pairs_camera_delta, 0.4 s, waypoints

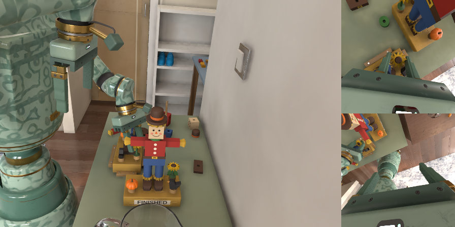R -202 -43 547, -17 86 49, -12 47 -87, 110. L -120 113 884, 20 95 24, -64 31 -70, 38. Base. Camera 635, 8 -87 -48

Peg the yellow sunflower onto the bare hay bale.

R: position x=+0 y=+0 z=+0 | L: position x=-1 y=+9 z=+4 grip=-5 | base forward=+0 left=+0 turn_left=+0.0
